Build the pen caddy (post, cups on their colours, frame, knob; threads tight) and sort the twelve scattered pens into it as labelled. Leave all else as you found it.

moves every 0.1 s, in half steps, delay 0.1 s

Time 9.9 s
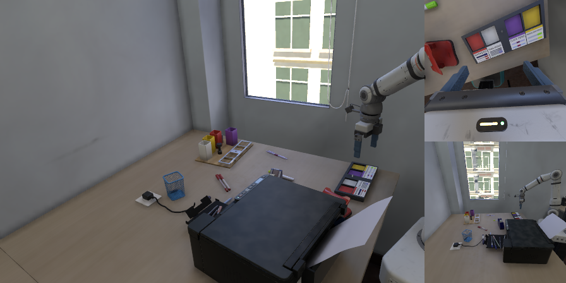C527 R633661519500600500579500561110e653554442

hold
R500496500
R500484500e500484500
R500466500e500466500
R500452500e500454500
R500444500e502454496
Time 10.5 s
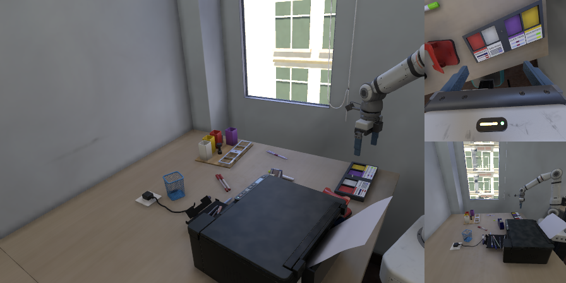C527 R633658519500600500579500561110e653551442

R500448500e502456496
R500454500e500456498
R500458500e500456500
R500456500e500456500
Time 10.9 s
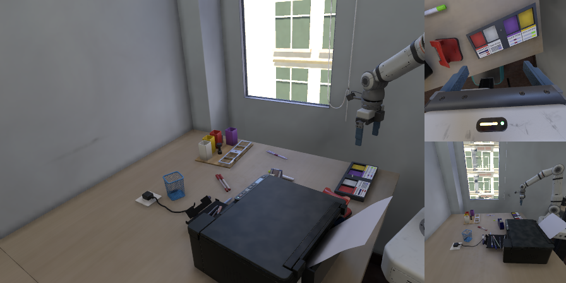C527 R633647519500600500579500561110e653542441

R500456500e500456500
R500458500e500456500
R500464500e498456504
R500478500e498464508
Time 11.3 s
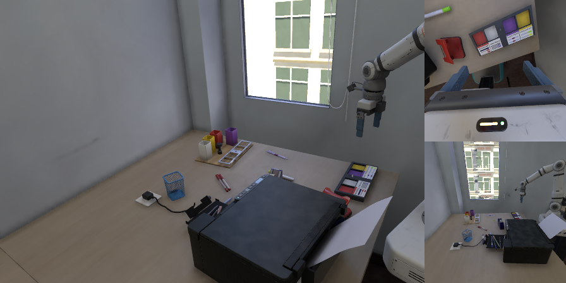C527 R633638519500600500579500561110e653533441

hold
hold
hold
hold
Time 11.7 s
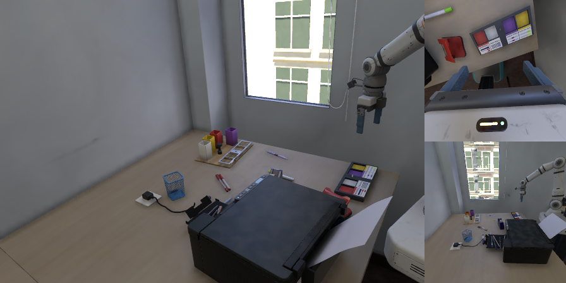C527 R633636519500600499579500561110e653528443

hold
R493482488500498500500
R482460473
R471434456502494502500
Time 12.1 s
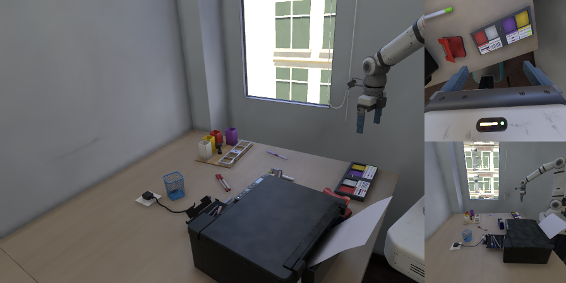C527 R632635519500600500579500561110e653528441

R463418444502492502500
R458406436502490504500
R456400432502488504500
R454398431502486504500
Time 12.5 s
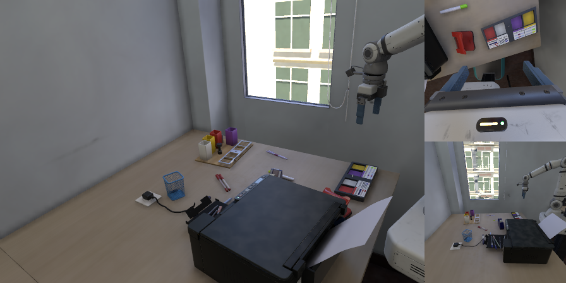C527 R625619508499600501576500565110e657527426

R454400431500486502500
R454400433500486504500
R454400433502484504500
R454398431502484504500
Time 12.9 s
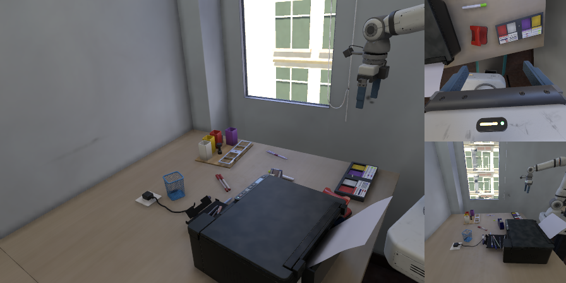C527 R616599495497600503569500572110e665528413

R454398431502484504500
R454400433500484504500
R454400433500484504500
R452400433502486504500
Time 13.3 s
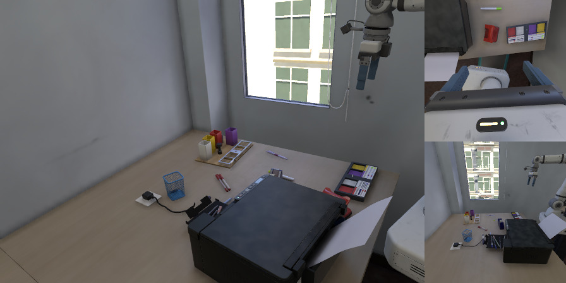C527 R607579481494600505561500579110e672529409

R452400433502486504500
R452400433502488504500
R454400435500488502500
R456408438500490502500
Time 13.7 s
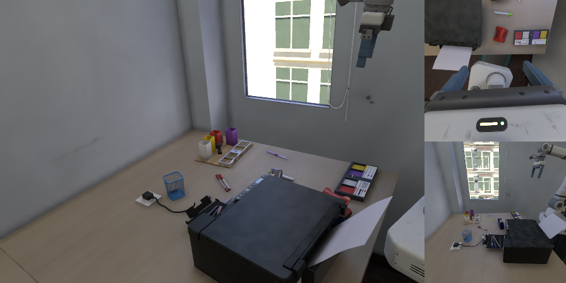C527 R597558467491599506553500585110e675529413

R461420446500490502500
R472440460
R481462475
R489482489
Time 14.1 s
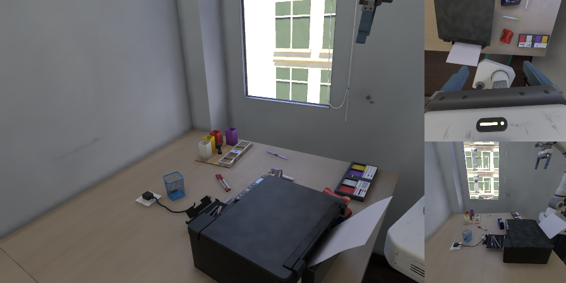C527 R590542456490599506547499588110e671528419

hold
hold
R502500500500498500500
hold
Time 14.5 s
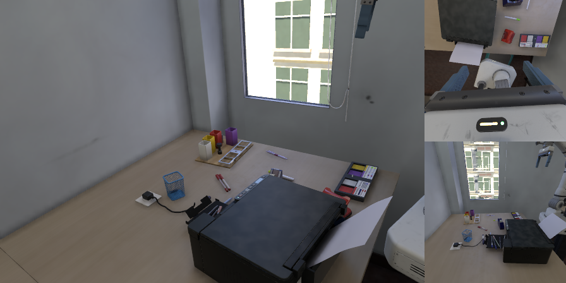C527 R589540455490599506547500588110e670528420

R500500500
R500500500500500500460
R500500500500500500460
R500500500500500500460
R500500500500500500460
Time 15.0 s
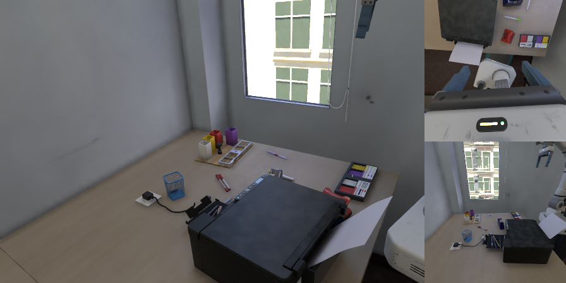C527 R589540455490599506547500588101e670528420

R500500500500500500460
R500500500500500500460
R500498500500500500463
hold
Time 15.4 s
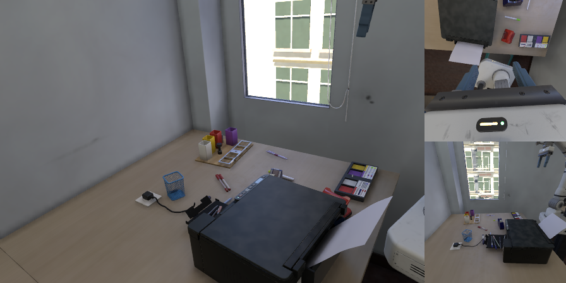C527 R589540455490599506547500588065e670528420

hold
hold
hold
hold
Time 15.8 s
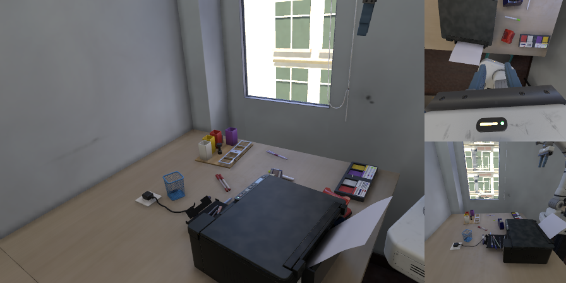C527 R589540455490599506547500588037e670528420

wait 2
R500496500
R500482500e500482500
R500464500e500464500
R500452500e500452500
R500452500e500454500
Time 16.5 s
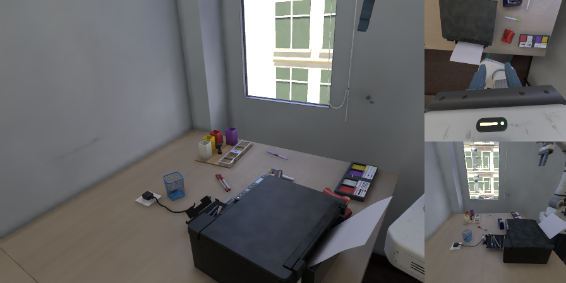C527 R589535455490599506547500588037e669522420

R500458500e502456498
R500472500e504466498
hold
hold
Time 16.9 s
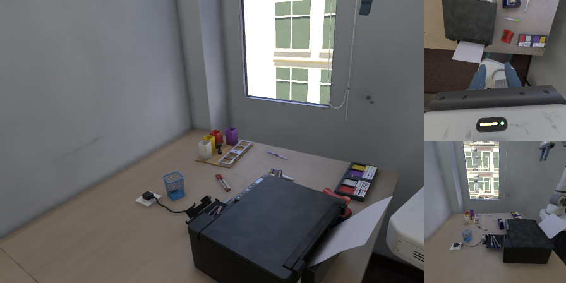C527 R589528455490599506547500589037e670516420

hold
hold
hold
R514516507498502500529
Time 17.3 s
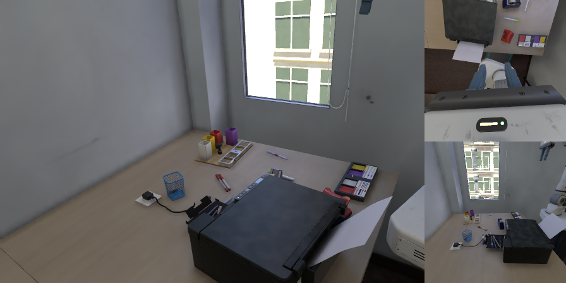C527 R589527455490599506547500588037e670515420

R531534514498502498500
R551558523498502496500
R566574528498502494500
R576588534496504492500
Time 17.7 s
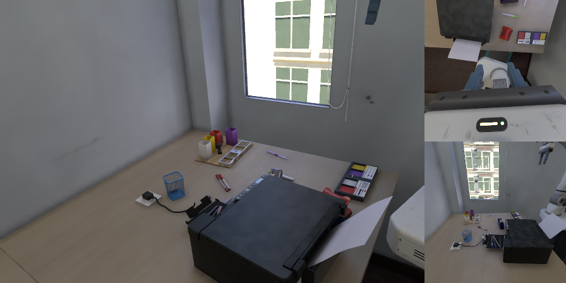C527 R596536458491600505548500588052e675516417

R580592535493504490500
R580594535493506488500
R580594535493506488500
R582594535495506488500
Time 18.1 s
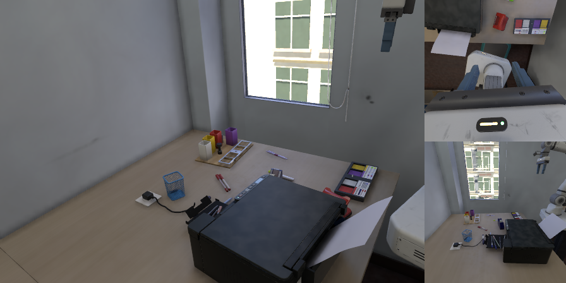C527 R612555465498600500551501586066e681519406

R582592537495504488500
R582592537493504486500
R580594537493506486500
R580594537493506486500
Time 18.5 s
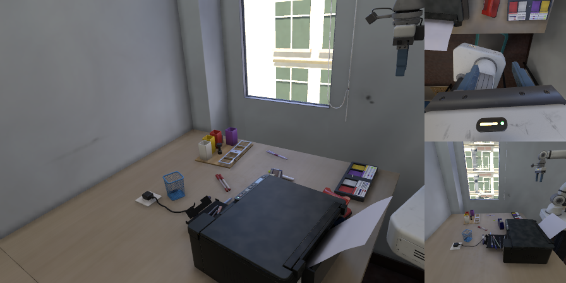C527 R629574472505600495554502584066e677520397

R582592537493506486500
R582592537493506488500
R582594539495504488500
R582594537495504488500
